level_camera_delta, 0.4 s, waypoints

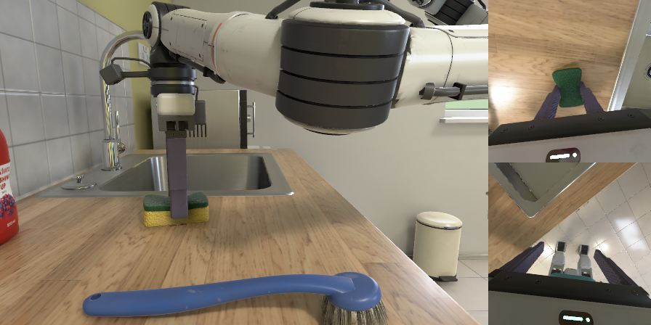R 258 -19 706, 0 100 0, 71 0 71, 128. L -104 152 486, -1 100 0, -26 0 97, 48. Camera 1085, 0 18 98, 100 1 0

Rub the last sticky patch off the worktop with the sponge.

R499500500 L494505498500500499498
